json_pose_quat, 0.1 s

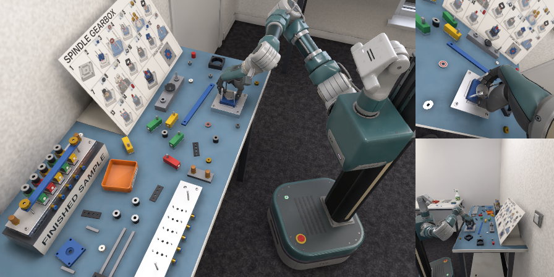R 433 -229 55, -1 0 -100, 81 -59 -1, 34, tips 15 22 124, 23 71 125, 6 71 125, -10 42 56, -22 42 51. Base. Camera 662 616 915, -10 -60 -79, -99 17 0
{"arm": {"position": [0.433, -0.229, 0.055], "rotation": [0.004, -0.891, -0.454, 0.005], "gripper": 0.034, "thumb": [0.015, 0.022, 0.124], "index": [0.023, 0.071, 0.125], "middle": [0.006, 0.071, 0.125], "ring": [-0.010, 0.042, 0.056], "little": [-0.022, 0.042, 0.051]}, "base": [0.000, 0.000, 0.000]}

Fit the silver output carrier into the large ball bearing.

{"arm": {"position": [0.434, -0.229, 0.051], "gripper": 0.019, "thumb": [0.016, 0.032, 0.123], "index": [0.023, 0.065, 0.124], "middle": [0.006, 0.066, 0.124], "ring": [-0.010, 0.042, 0.057], "little": [-0.021, 0.042, 0.051]}}
